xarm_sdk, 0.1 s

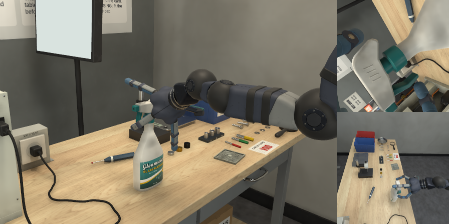R 461 -367 228, 59 -60 -54, 54 79 -30, 99, tips 0 -58 147, 115 0 129, 0 57 147, -115 0 129. Base. Camera 297 534 535, 11 -95 -31, -99 -13 2
arm.set_servo_cartesian([461.2, -366.8, 227.7, -150.9, 52.0, 169.4])
arm.set_gripper_position(560)
arm.move_thumb(0.0, -57.6, 146.7)
arm.move_index(114.8, 0.0, 128.9)
arm.move_middle(0.0, 57.2, 146.7)
arm.move_ring(-114.8, 0.0, 128.9)
base.move(0.0, 0.0, 0.0)

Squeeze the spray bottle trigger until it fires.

arm.set_servo_cartesian([460.7, -368.4, 228.7, -150.2, 51.5, 170.4])
arm.set_gripper_position(468)
arm.move_thumb(0.0, -48.4, 146.7)
arm.move_index(114.7, 0.0, 129.0)
arm.move_middle(0.0, 47.0, 146.7)
arm.move_ring(-114.7, 0.0, 129.0)
base.move(0.1, -0.1, 0.0)
